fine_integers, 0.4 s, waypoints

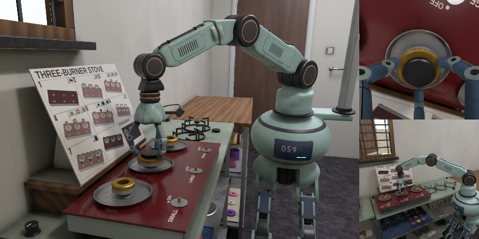R 471 -460 123, 0 0 -100, 100 -9 0, 70, tips 0 -43 146, 37 21 147, -37 21 146. Base. Camera 1237 -171 408, -94 -25 -23, -25 97 0
47112,-46013,12305,23199,21130,16,7009,0,-4302,14635,3730,2142,14674,-3736,2149,14647,0,0,0

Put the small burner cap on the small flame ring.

42300,-46129,14621,23194,21123,16,5741,0,-3403,14635,2932,1692,14674,-2983,1700,14647,3,-2,0
